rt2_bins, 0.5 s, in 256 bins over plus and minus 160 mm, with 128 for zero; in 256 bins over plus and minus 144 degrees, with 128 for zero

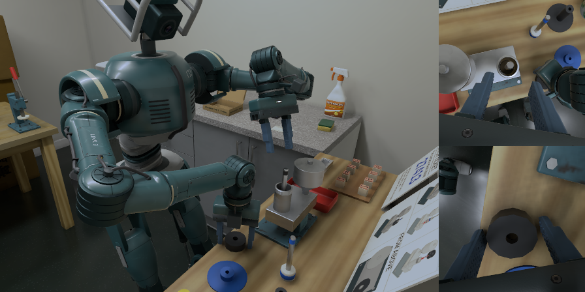R 399 -74 13, 0 -1 -100, 89 45 -1, 66. L 438 45 252, 36 -18 -91, -44 -90 0, 44. Base. Camera 738 -570 573, -56 71 -43, 78 62 1

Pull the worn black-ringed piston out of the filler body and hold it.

0 128 128 133 128 128 129 75 128 128 128 128 128 128 152 128 128 128
